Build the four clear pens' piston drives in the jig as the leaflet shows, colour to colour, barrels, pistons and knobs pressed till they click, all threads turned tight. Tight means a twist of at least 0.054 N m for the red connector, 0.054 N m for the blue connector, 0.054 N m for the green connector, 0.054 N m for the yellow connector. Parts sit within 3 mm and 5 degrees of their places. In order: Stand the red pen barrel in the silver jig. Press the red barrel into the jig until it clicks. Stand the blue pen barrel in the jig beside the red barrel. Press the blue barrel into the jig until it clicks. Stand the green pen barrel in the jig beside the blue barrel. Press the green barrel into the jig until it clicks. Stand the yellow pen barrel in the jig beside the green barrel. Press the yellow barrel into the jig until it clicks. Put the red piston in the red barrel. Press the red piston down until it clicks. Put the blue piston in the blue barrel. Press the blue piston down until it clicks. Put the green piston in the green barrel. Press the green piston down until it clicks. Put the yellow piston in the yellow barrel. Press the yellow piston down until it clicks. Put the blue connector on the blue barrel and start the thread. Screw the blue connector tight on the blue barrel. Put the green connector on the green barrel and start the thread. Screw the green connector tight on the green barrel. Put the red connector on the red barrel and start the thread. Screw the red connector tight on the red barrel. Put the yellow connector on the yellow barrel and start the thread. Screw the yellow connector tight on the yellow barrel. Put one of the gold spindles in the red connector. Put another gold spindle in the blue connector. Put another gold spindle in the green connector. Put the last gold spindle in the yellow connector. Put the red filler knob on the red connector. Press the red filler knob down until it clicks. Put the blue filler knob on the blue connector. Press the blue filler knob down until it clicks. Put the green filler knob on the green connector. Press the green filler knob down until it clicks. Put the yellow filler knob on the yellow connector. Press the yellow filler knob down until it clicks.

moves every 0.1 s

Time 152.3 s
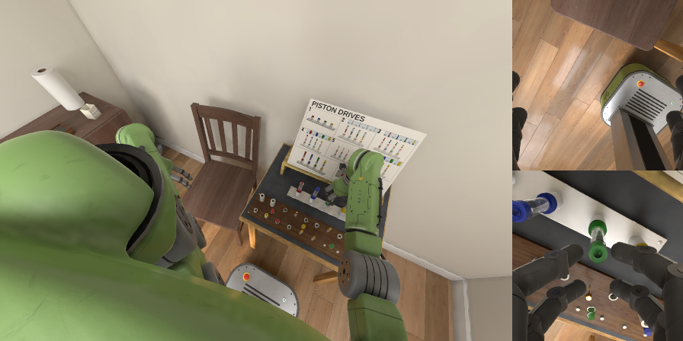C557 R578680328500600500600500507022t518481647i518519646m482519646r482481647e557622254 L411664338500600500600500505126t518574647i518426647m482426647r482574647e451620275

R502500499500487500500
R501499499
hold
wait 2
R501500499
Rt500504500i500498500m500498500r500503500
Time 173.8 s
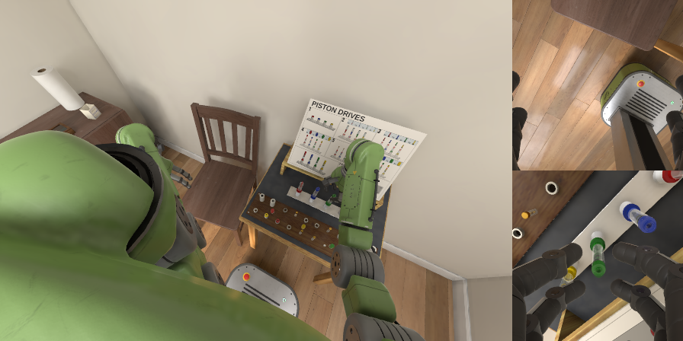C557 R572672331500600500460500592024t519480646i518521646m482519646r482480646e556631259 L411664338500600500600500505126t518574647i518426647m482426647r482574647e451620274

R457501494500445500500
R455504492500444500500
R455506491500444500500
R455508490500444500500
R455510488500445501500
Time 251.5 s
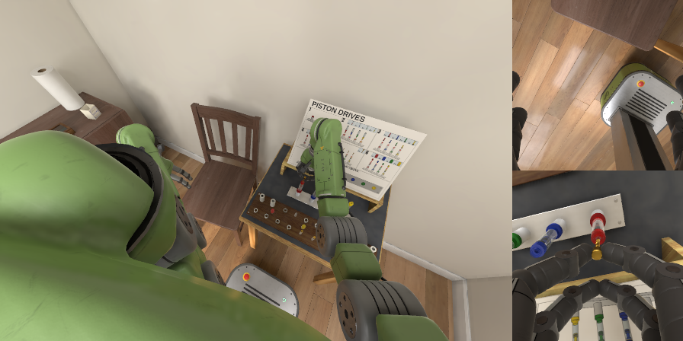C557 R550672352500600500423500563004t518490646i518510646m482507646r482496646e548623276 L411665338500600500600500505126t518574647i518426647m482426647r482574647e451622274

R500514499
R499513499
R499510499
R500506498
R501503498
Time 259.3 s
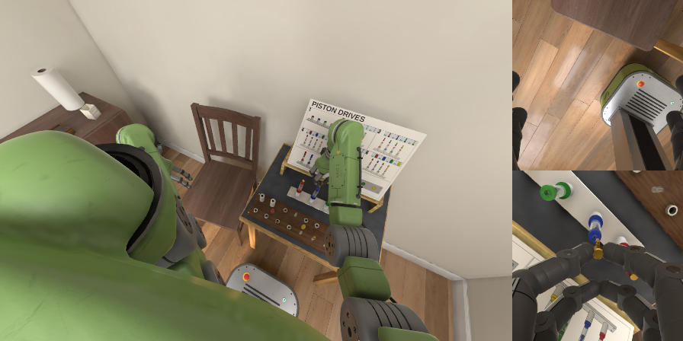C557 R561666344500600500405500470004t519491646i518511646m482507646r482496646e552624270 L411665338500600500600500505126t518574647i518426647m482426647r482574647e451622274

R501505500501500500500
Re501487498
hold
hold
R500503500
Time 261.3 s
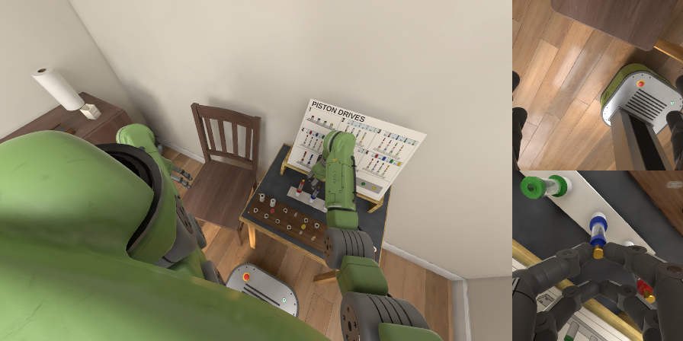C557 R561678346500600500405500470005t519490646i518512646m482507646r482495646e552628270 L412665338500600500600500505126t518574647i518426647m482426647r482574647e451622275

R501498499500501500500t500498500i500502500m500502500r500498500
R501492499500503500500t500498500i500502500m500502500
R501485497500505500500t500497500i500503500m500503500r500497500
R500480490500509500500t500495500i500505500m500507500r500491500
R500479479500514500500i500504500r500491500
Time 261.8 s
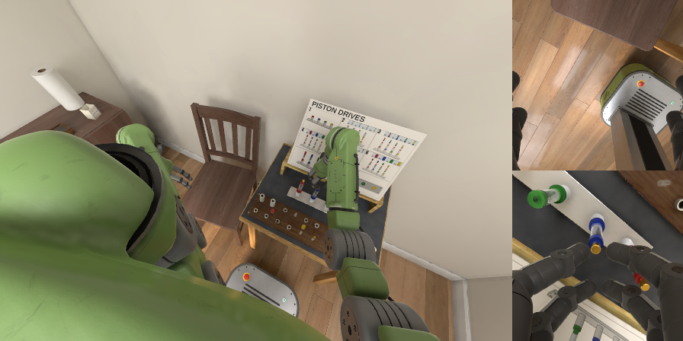C557 R561673344500600500403500478013t519486647i518515647m482511646r482491646e552627269 L411665338500600500600500505126t518574647i518426647m482426647r482574647e451622274

R498487464500517500500i500502500m500506501
R497496452500520500500r500496501
R496507445499523500500
R496515445499524501500
R496524447499524501500
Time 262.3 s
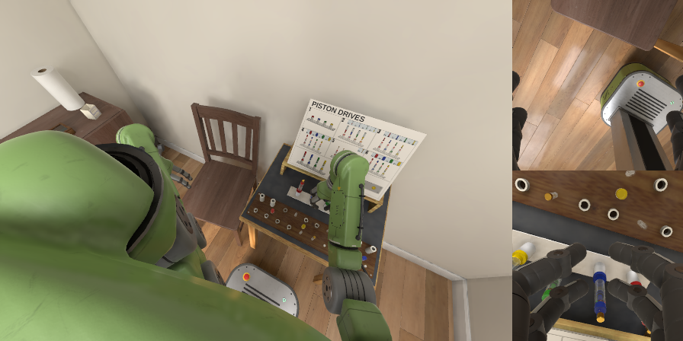C557 R560672321500600501401500515018t519483647i518517647m482517647r482483647e550636248 L411665338500600500600500505126t518574647i518426647m482426647r482574647e451622275

R497530451499524500500
R498537458499523500500
R499539466499521500500
R500536477499519500500
R500532486500516500500
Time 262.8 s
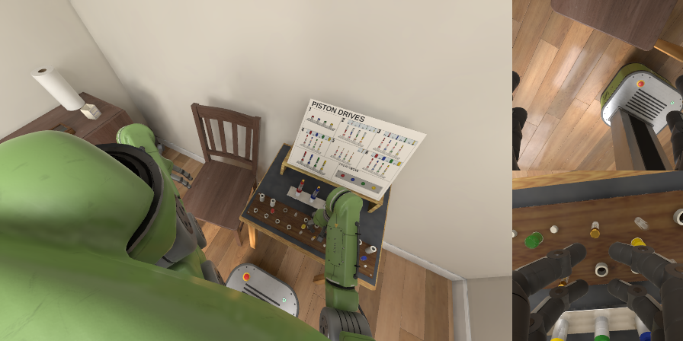C557 R559690301500600500415500553018t519483647i518517647m482517647r482483647e548647227 L412665338500600500600500505126t518574647i518426647m482426647r482574647e451622275

R500524493500511500500
R501517497500507500500
R501510498
R500506498500501500500
hold
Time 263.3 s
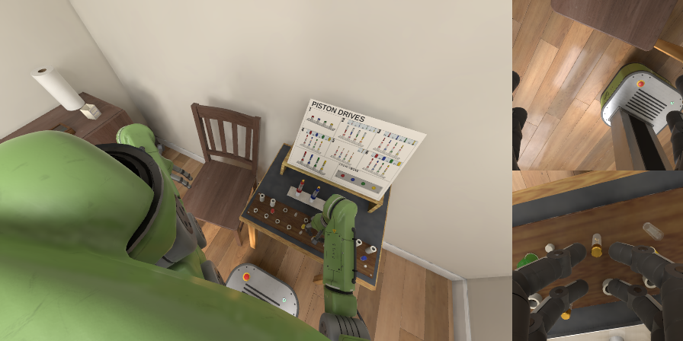C557 R559700299500600500422500563018t519483647i518517647m482517647r482483647e547649224 L412665338500600500600500505126t518574647i518426647m482426647r482574647e451622275

R500500499
hold
hold
R501501499
Rt500503500i500497500m500497500r500504500
R501501499t500505500i500495500m500495500r500506500
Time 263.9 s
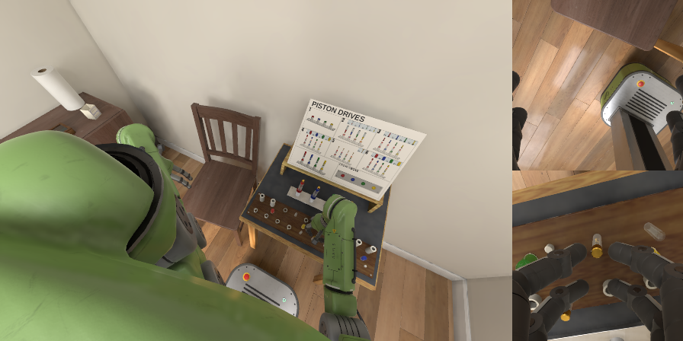C557 R559700299500600500422500563015t519485647i518516647m482516647r482485647e547649224 L412665338500600500600500505126t518574647i518426647m482426647r482574647e451622275

Rt500505500i500495500m500494500
Rt500505500i500495500m500494500r500506500
Rt500505500i500495500m500494500r500506500
Rt500505500i500495500m500494500r500506500
Rt500500499i500500499m500494500r500505500
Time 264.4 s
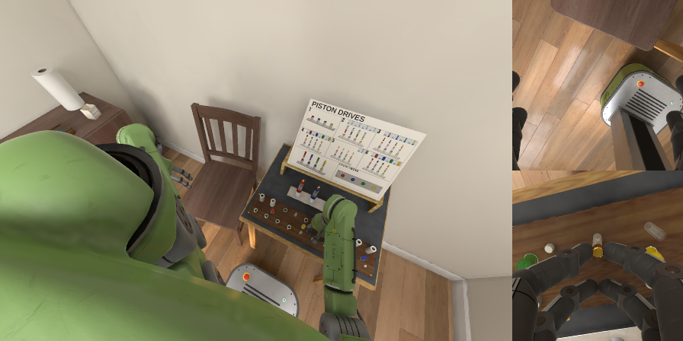C557 R559700300500600500422500563006t519490648i518512648m482508647r482493647e547649224 L412665338500600500600500505126t518574647i518426647m482426647r482574647e451622275

Rt500504497i500494497m500495497r500505497
Rt500508496i500489495m500491495r500509495
Rt500510496i500485494m500488493r500513493
hold
hold
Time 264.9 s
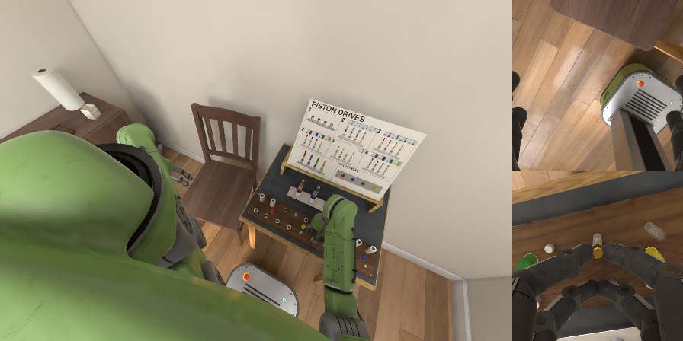C557 R559700299500600500422500563004t519491646i518511646m482506646r482495646e547649224 L412665338500600500600500505126t518574647i518426647m482426647r482574647e451622275

R500493499
R500485499
R500472499
R502461501
R505454508
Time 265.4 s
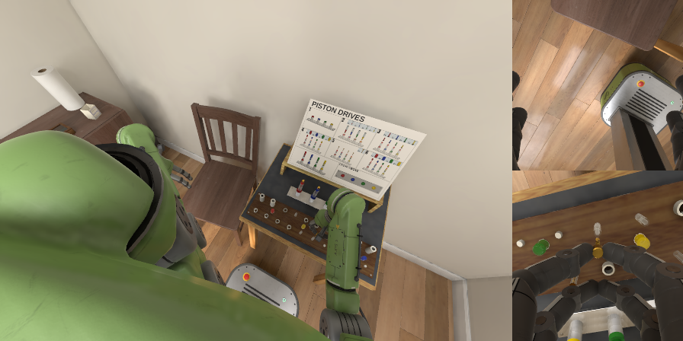C557 R560687300500600500422500563004t519491646i518511646m482506646r482495646e548647226 L412665338500600500600500505126t518574647i518426647m482426647r482574647e451622275

R510453516
R516457525
R520463532
R524471538
R525477541
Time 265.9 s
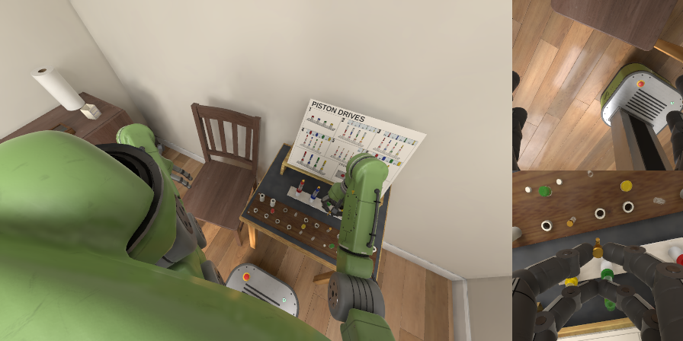C557 R569667317500600500422500563004t519491646i518511646m482506646r482495646e552634245 L412665338500600500600500505126t518574647i518426647m482426647r482574647e451622275

R525485541
R524491539501500500500
R520497532
R516501524
R510505516
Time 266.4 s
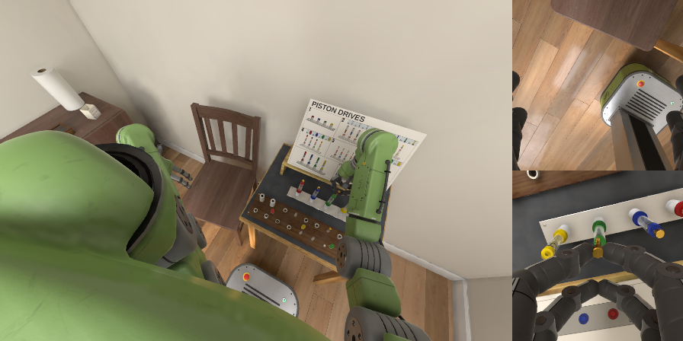C557 R580665334500600499422500563004t519491646i518511646m482506646r482495646e559627263 L411665338500600500600500505126t518574647i518426647m482426647r482574647e451622274

R506507509
R503507504
R502505500
hold
R500501498
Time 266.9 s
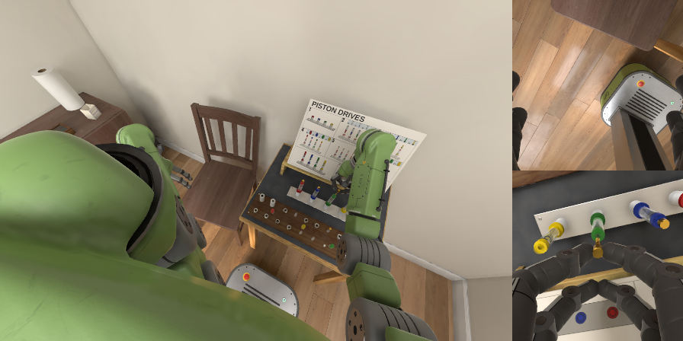C557 R581668336500600500422500563004t519491646i518511646m482506646r482495646e560628265 L411665338500600500600500505126t518574647i518426647m482426647r482574647e451622275

hold
hold
hold
R501502500
R502506500
R501508500
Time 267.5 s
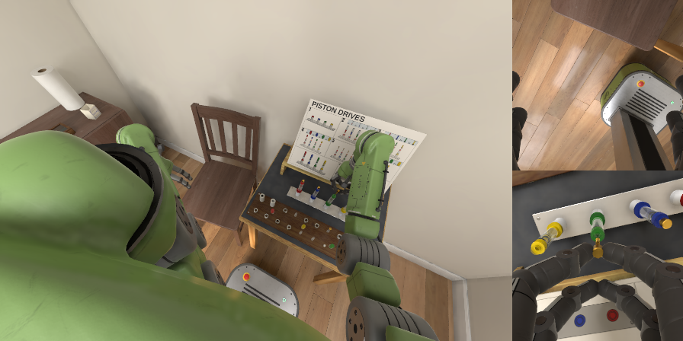C557 R581670337500600500422500563004t519491646i518511646m482506646r482495646e560629265 L411665338500600500600500505126t518574647i518426647m482426647r482574647e451622275

R501509499
R500511499
R500514498
R500513499
R500511499
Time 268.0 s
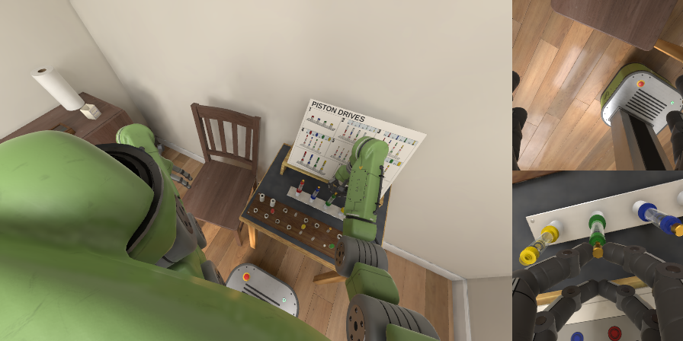C557 R581676337500600500422500563004t519491646i518511646m482506646r482495646e560631265 L411665338500600500600500505126t518574647i518426647m482426647r482574647e451622275

R500507499
R500504498
hold
hold
hold
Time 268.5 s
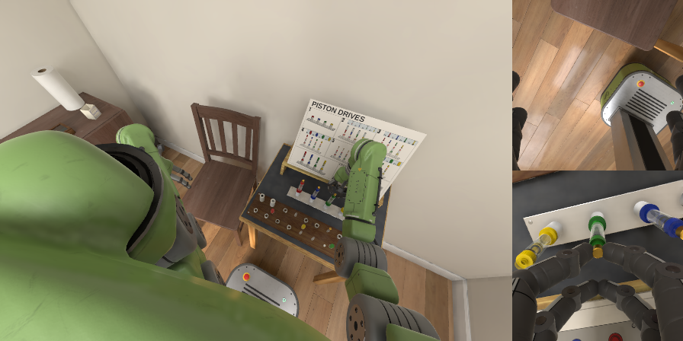C557 R581678337500600500422500563004t519491646i518511646m482506646r482495646e560632264 L411665338500600500600500505126t518574647i518426647m482426647r482574647e451622275

R500499499t500507497i500490496m500492496r500509496
R501498499t500502499i500496499m500497499r500503499
R501498499t500499500i500501500m500501500r500499500
R500497499t500499500i500501500m500501500
R500492498t500498500i500502500m500502500r500498500
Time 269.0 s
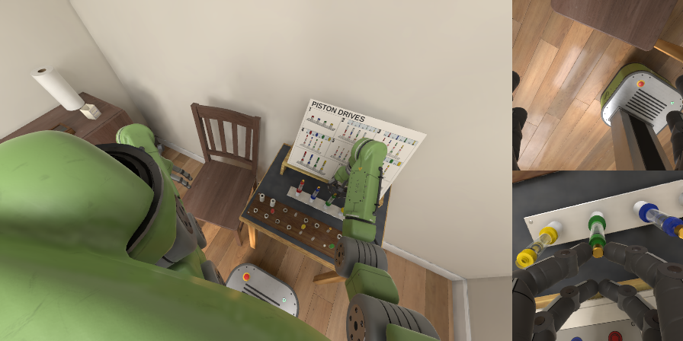C557 R581677337500600500422500563008t519489647i518513647m482508646r482493646e560631264 L411665338500600500600500505126t518574647i518426647m482426647r482574647e451622275

R500485497t500498500i500502500m500502500r500498500
R499479491t500494500i500505500m500507500r500493500
R498479483t500495500m500508500r500491500
R496490469i500503500
R494504458
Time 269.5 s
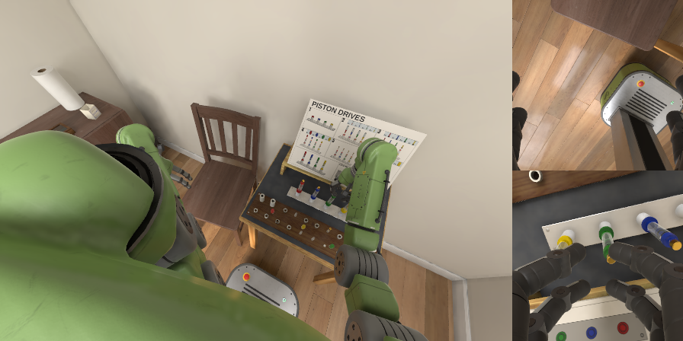C557 R580670327500600501422500563018t519483647i518517647m482515646r482484646e559632259 L411665338500600500600500505126t518574647i518426647m482426647r482574647e451622274

R494519454
R494531456m500501500
R495541464
R497544474
R498540484
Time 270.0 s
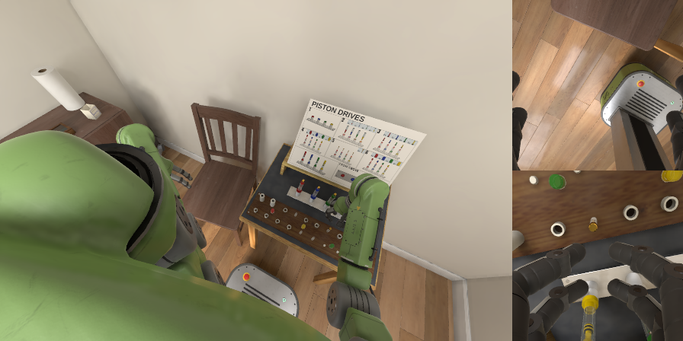C557 R577686310500600500422500563018t519483647i518517647m482517646r482483646e554643240 L411665338500600500600500505126t518574647i518426647m482426647r482574647e451622275

R499533491
R499524496
R499516498
R500510499
R500506499
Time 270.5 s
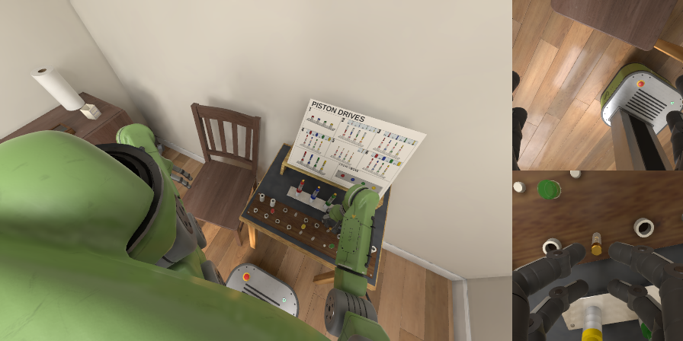C557 R577699308500600500422500563018t519483647i518517647m482517646r482483646e552646236 L411665338500600500600500505126t518574647i518426647m482426647r482574647e451622275

hold
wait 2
R500501498
R500503498t500503500i500496500m500498500r500502500
Rt500505500i500494500m500496500r500505500
Rt500505500
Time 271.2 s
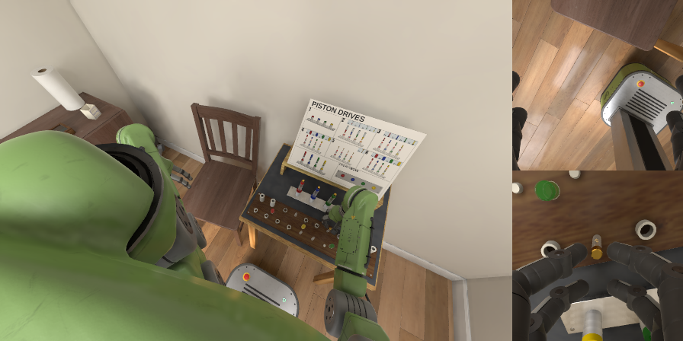C557 R577700308500600500422500563015t519484647i518516647m482516646r482484646e552646235 L411665338500600500600500505126t518574647i518426647m482426647r482574647e451622275

Rt500505500i500494499m500496500r500505500
Rt500505500i500494499m500496500r500505500
Rt500501500i500499500m500496500r500505500
R500500498m500496500r500505500
Rt500499499m500496500r500505500
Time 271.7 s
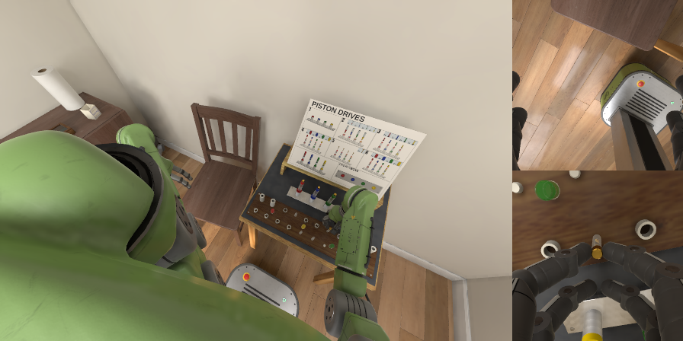C557 R577700308500600500422500563007t519489647i518512647m482510646r482491647e552646235 L411665338500600500600500505126t518574647i518426647m482426647r482574647e451622275

Rm500496500r500504500
Rm500496500
Rt500504499i500494498m500497499r500504498
Rt500507498i500489496m500492496r500509496
Rt500510496i500485493m500488493r500514493
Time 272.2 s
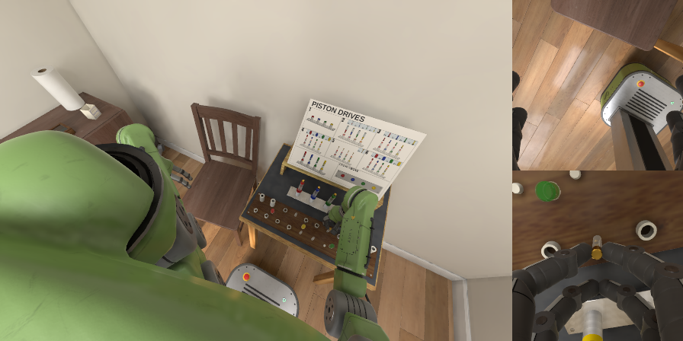C557 R577700308500600500422500563005t519489646i518510647m482507646r482495647e552646235 L411665338500600500600500505126t518574647i518426647m482426647r482574647e451622275

hold
Rt500510496m500488494
Ri500486494
hold
hold
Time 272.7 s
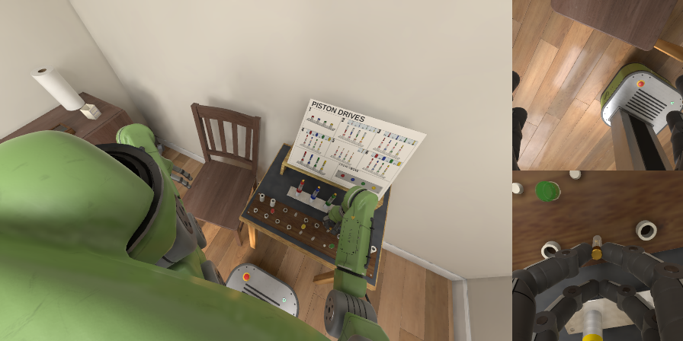C557 R577700308500600500422500563004t519490646i518510647m482507646r482495646e552646235 L411665338500600500600500505126t518574647i518426647m482426647r482574647e451622275

R501493499
R501485499
R500472499
R501460501
R505452505
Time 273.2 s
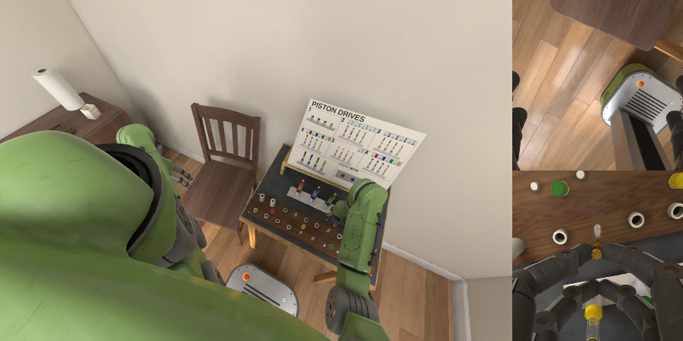C557 R577687308500600501422500563004t519490646i518510647m482507646r482495646e553645237 L411665338500600500600500505126t518574647i518426647m482426647r482574647e451622275

R510450510
R517454517
R523459523
R528469528
R529479529
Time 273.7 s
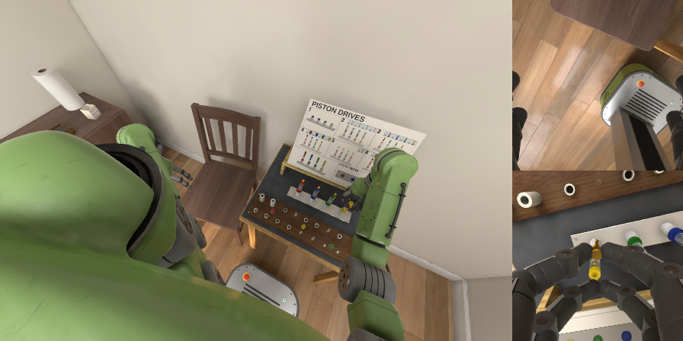C557 R588666320500600500422500563004t519490646i518510647m482507646r482495646e560632252 L412665338500600500600500505126t518574647i518426647m482426647r482574647e451622275

R525490525
R520498519
R513504512
R508507507
R503507502
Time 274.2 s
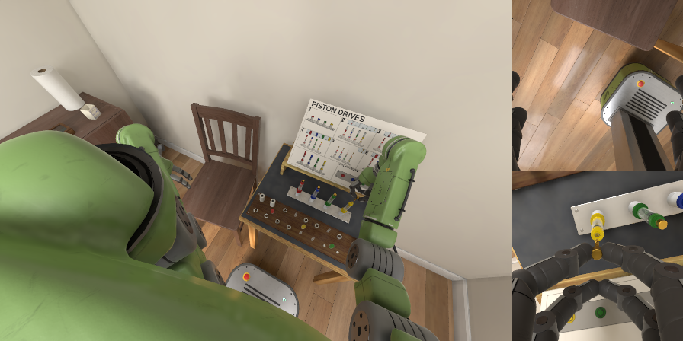C557 R596667328500600500422500563004t519490646i518510647m482507646r482495646e566629261 L411665338500600500600500505126t518574647i518426647m482426647r482574647e451622275

R501504500
R500502499
hold
hold
hold
R499503498
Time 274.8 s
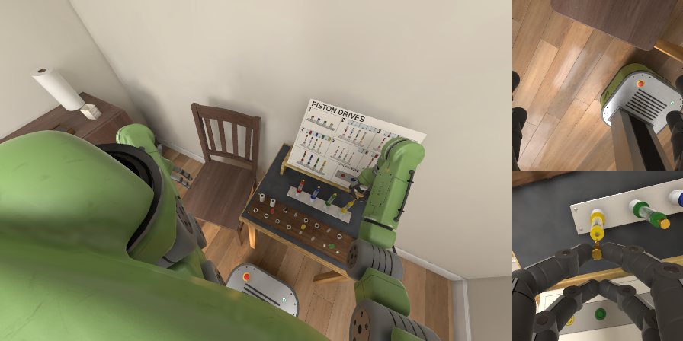C557 R596668328500600500422500563004t519490646i518510647m482507646r482495646e566630261 L411665338500600500600500505126t518574647i518426647m482426647r482574647e451622275

R499507498
R499509498
R500509498
R500512499
R500514499
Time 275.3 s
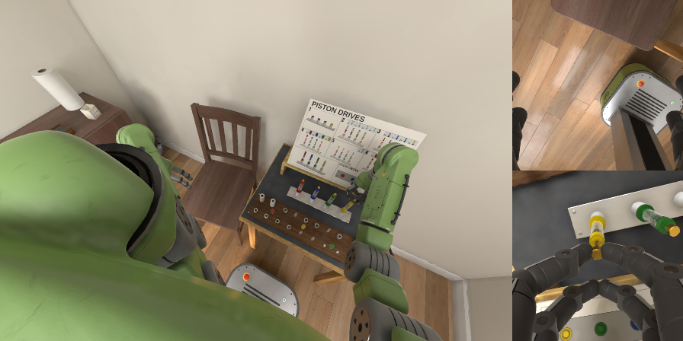C557 R596674328500600500422500563004t519490646i518510647m482507646r482495646e566632260 L411665338500600500600500505126t518574647i518426647m482426647r482574647e451622275

R500513499
R500510499
R500507499
R500504498
hold
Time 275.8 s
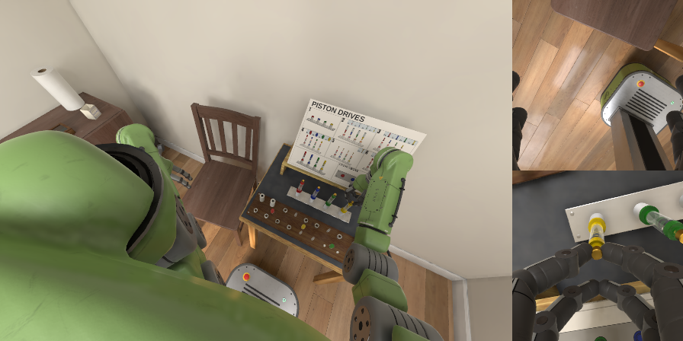C557 R596678328500600500422500563004t519490646i518510647m482507646r482495646e565634260 L411665338500600500600500505126t518574647i518426647m482426647r482574647e451622275

hold
hold
R500500499t500505498i500493498m500494498r500506497
R500499499t500501500i500499500m500499500r500501500
Rt500499500i500501500m500501500r500499500
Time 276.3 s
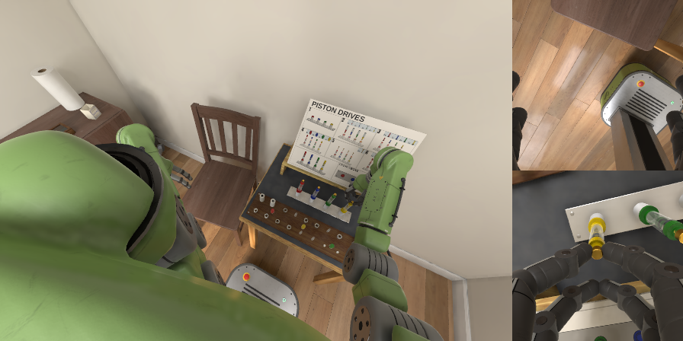C557 R596678328500600500422500563006t519489647i518511647m482507646r482495647e565633260 L411665338500600500600500505126t518574647i518426647m482426647r482574647e451622275

R500498499500498500500m500500499
R498492500500484500500m500500499
R494485501500470500500t500499500i500501500m500501500r500499500
R486477501500463500500t500492500i500507500m500508501r500491500
R477472500500462500500t500490500i500509500m500509501r500488500
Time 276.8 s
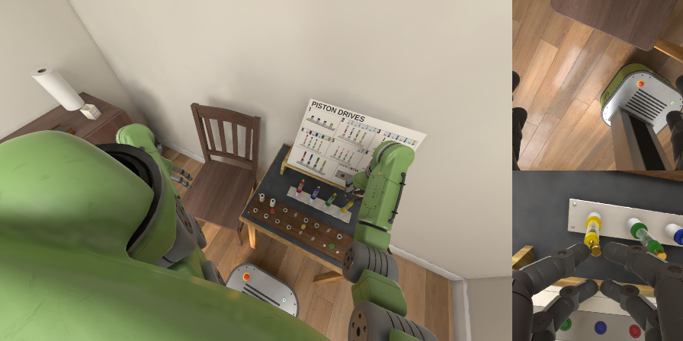C557 R593672329500600500405500531011t519486647i518513647m482510646r482492647e564631260 L411665338500600500600500505126t518574647i518426647m482426647r482574647e451622275

R462475498500462500500t500494500i500506500
R449482496500462500500t500499500i500502500m500505500
R441490493500461500500t500502500
R439496491500461500500
R439502490499462501500
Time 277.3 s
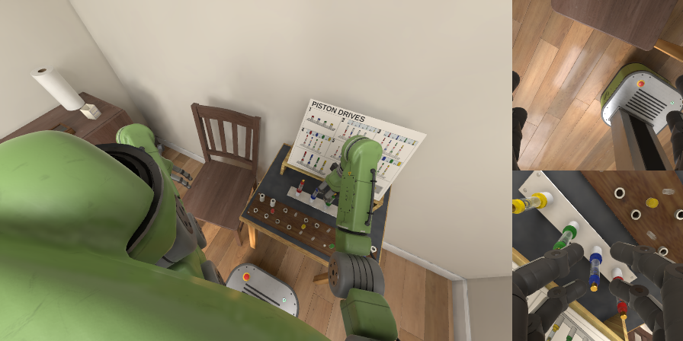C557 R563664326501600501411501455021t519481647i518519647m482518647r482482647e553629255 L411665338500600500600500505126t518574647i518426647m482426647r482574647e451622275

R440506490499462501500
R442510490500462501500
R442514491500462501500
R444518494500462501500
R446521497500462501500
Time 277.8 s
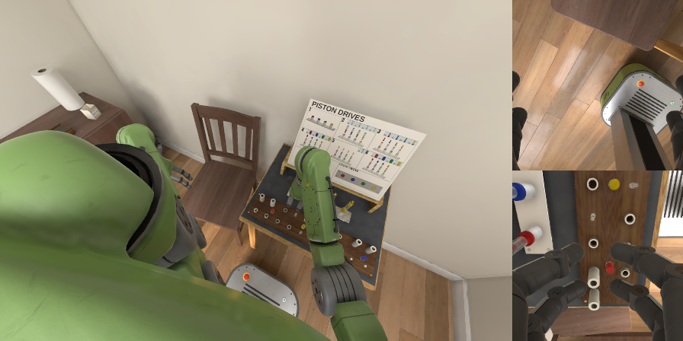C557 R535670323501600500455500410021t519481647i518519647m482518647r482482647e543631250 L412665338500600500600500505126t518574647i518426647m482426647r482574647e451622275

R450525501500462501500
R455530503500462501500
R463535505501462501500
R472537504501462501500
R485535501501463501500
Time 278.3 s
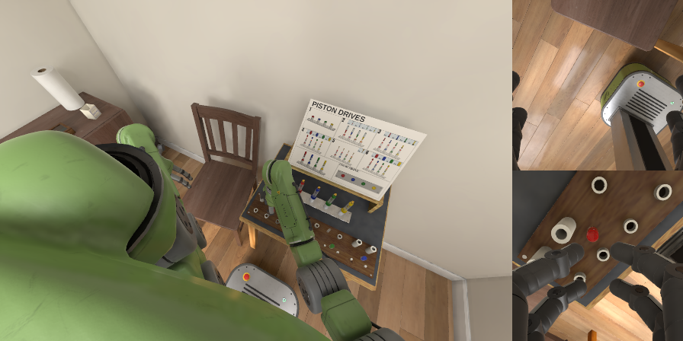C557 R512689324501600499532499405021t519481647i518519647m482518647r482482647e536635251 L412665338500600500600500505126t518574647i518426647m482426647r482574647e452622275

R495531498501464501500
R501524497501469501500
R503516497501476501500
R503511497501486501500
R501506498
